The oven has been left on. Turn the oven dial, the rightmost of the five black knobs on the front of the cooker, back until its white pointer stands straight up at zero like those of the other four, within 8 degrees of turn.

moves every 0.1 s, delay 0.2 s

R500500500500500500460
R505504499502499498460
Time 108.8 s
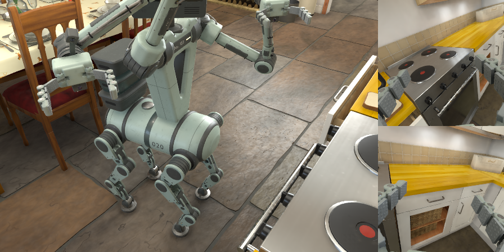C537 R449583379537507407407507463116e497541463 L576578482513507401401505488116e587652571

R513511498504498494460
R521519497506498490460
R528525495509497487460
R533528493510496485469e501501500
R535530492510495485500e499500498
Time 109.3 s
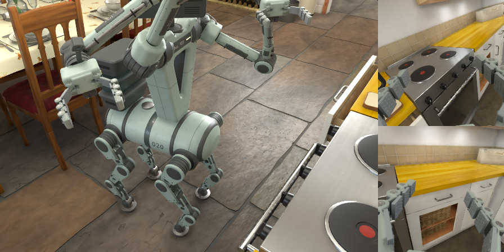C537 R459592377543510410412527461071e499542463 L576578482512507401401505488116e587652571

R535530493511495485500e499502494
R535530492511496485500e498502492
R536531492511496485500
R536531493511495485500
R536532493511495485500
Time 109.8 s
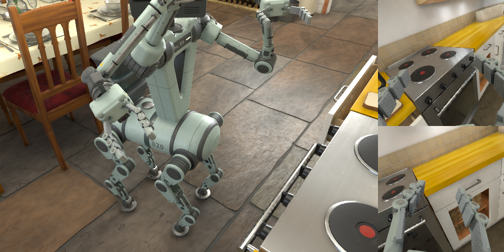C537 R477608372552513416426555463062e498543460 L576578482512507401401504488116e587652571

R537533494511496485500e492506482
R538534494511496485500e490507479
R538533495511495485500e490511476
R537533495511495485500e491514473
R537533495511495485500e491517472
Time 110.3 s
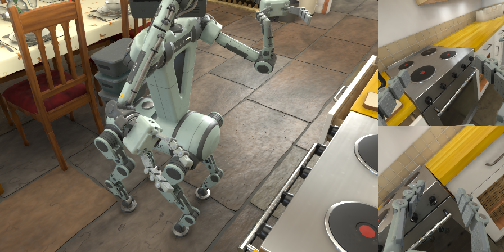C537 R498626369563513423449581472062e494548448 L576578482512507401401505488116e587652571

R538532495511495485500e491519471
R538532494510495485500e491522470
R537529493510495485500e491524471
R537527491511495485500e492525473
R535521489510495486500e493524476
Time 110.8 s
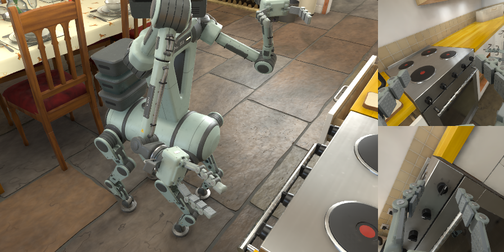C537 R519644366573507432478597486062e489559432 L576578482512507401401505488116e587652571

R531515488508495488500e494522481
R523510489506496491500e497517487
R515505491504497494500e502511493
R508501494503499497500e504505498
R503500498501500499500
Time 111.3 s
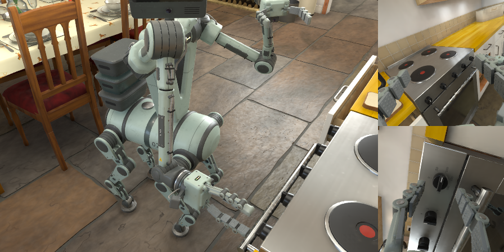C537 R534651360578500438499600499062e488570423 L576578482512507401401505488116e587652571

hold
hold
R500499499500500500460
R505498495500499501460e507501503
R509498491499499501460e512502504
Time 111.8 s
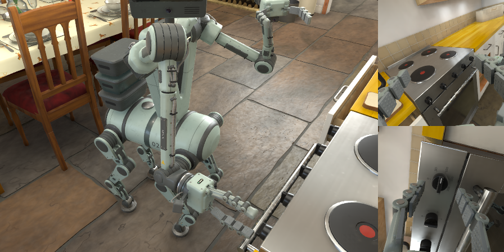C537 R535651359578500438500600500062e488570423 L576578482512507401401505488116e587652571

R509499492e511502503
R505499495e508500503
R502499498500500500460
R501500499500500500460
R500500500500500500468
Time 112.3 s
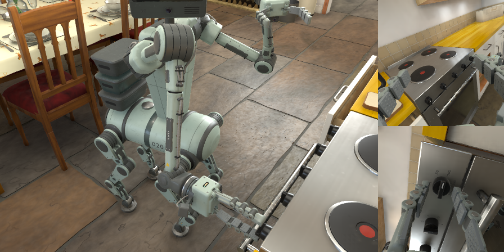C537 R539650356579500439500600499032e493571425 L576578482512507401401505488116e587652571

R500500500499500501500
R500499500492500507500
R500499500483500513500
R500499500474500519500
R499499500469500524500
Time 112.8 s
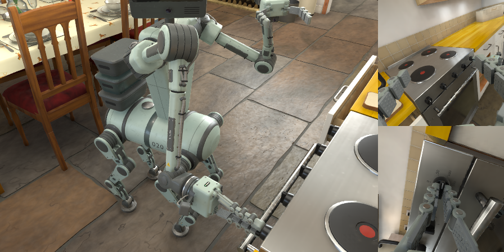C537 R539650356579500439489599487008e497572426 L576578482513507401401505488116e587652571

R499499500467500526500e532513515
R499500500466500526500
R499500500466500526500
R499500500467500525500e529520515
R499500500469500524500e520516511
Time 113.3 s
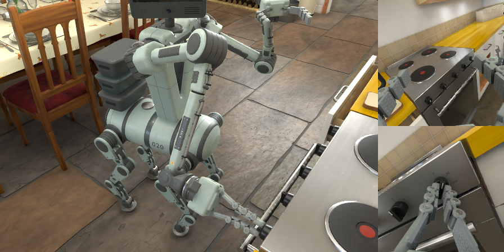C537 R539650356579501439449557435008e516580435 L576578482513507401401504488116e587652571

R499500500471500522500e509508505
R499500500478500516500e502502501
R499500500486500510500e499500499
R499500500493500505500
hold
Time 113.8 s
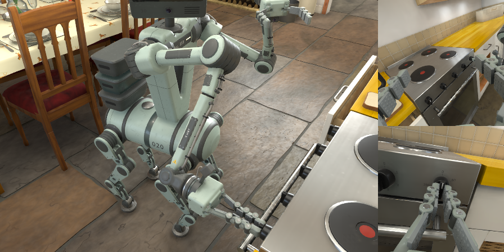C537 R539650356579501438438502421008e521584438 L576578482512507401401504488116e587652571

hold
R499500500500500499540
R498500500500500499540
R498500501500500500540
R498500501500500500540
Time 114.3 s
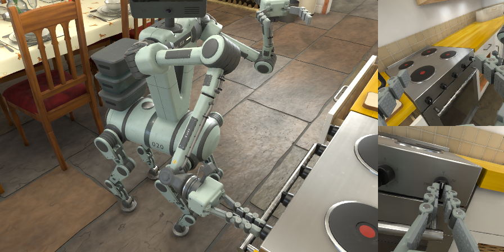C537 R539650356579501439439500421008e521584438 L576578482512507401401504488116e587652571

R498500502500500499540
R496500503500500499540
R489500509500500500540
R482500515500500500540
R476500520500500500540e495498496
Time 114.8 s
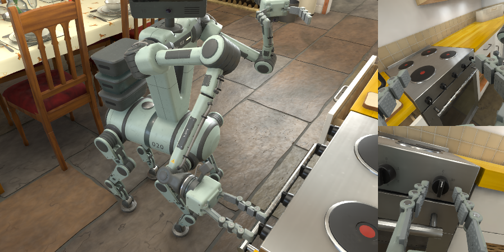C537 R536650358579501438438500421063e521584438 L576578482512507401401505488116e587652571

R471500522500500500539
R471500522e491498492
R476501519e483493487
R484500513e485494489
R491500507e492499494
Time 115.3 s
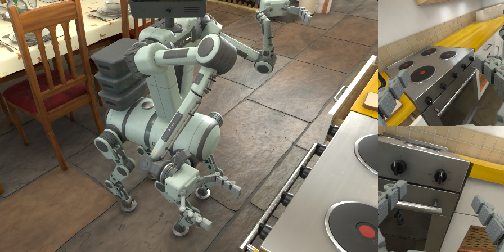C537 R521650369578501438438500422116e517582435 L576578482512507401401504488116e587652571

R497500503e498501498
hold
R500500500
hold
hold
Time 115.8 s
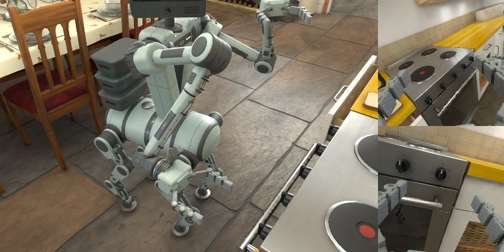C537 R519650371579500438438500421116e515581433 L576578482512507401401505488116e587652571

hold
hold
hold
hold
hold
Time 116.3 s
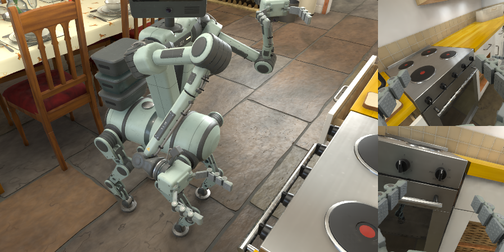C537 R519650371579500438438500421116e515581433 L576578482512507401401505488116e587652571

hold
hold
hold
hold
hold
